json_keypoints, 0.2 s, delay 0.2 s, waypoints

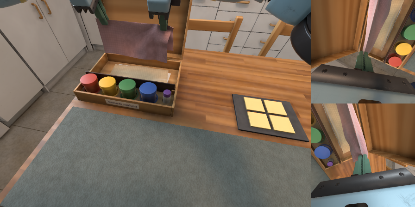R 693 -24 228, 41 -9 -91, 89 -19 42, 2. L 732 164 229, 42 -9 -90, -88 19 -43, 2. Base. Head 0 50. Camera 234 0 408, 64 0 -77, 0 -100 0
{"right": {"points": [643.4, -13.5, 336.6, 683.3, -21.6, 223.2, 702.8, -25.9, 232.5]}, "left": {"points": [681.9, 174.7, 337.5, 722.1, 165.6, 224.3, 741.5, 161.5, 233.7]}, "base": [0.0, 0.0, 0.000], "head": [0.002, 0.871]}

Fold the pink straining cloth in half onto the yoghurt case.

{"right": {"points": [648.2, -14.6, 332.5, 689.1, -22.8, 219.5, 707.1, -26.6, 228.1]}, "left": {"points": [686.8, 173.4, 333.4, 727.9, 164.3, 220.6, 745.7, 160.5, 229.2]}, "base": [-0.3, -0.3, 0.000]}
